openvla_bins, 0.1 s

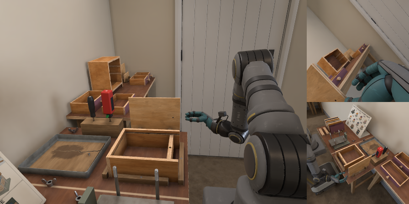R 155 67 844, -99 -1 15, 15 -36 92, 24, tips 13 20 104, 18 57 106, 4 57 106. Base. Camera 479, -4 -93 -36

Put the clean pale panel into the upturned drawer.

122 128 129 128 128 128 77 128 128 128 128 128 128 128 128 128 128 128 128
